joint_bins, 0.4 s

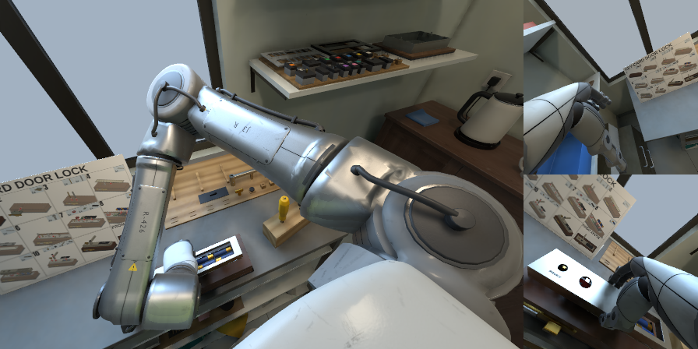R joints 96 13 -108 123 -129 97 -27, 404 -15 91, 11 -5 -99, 96 -26 12, 51, tips 13 17 134, 26 84 135, 7 84 135, -11 46 60. L joints -16 86 59 129 95 -95 33, 405 514 466, 0 0 -100, -100 0 0, 104, tips 9 10 133, 25 -112 135, 7 -113 135, -11 -113 131. Torso joints 723. Base. Head -39 46. Camera 117 -47 663, 54 -44 -72, -63 -78 0

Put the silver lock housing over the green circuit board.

125 130 125 131 119 126 134 88 128 128 128 128 128 128 128 128 128 128 128 128 128 129 128 128 128 128 129 255 128 128 128 128 128 128 128 128 128 128 128 128 128 128 128 128 128 128
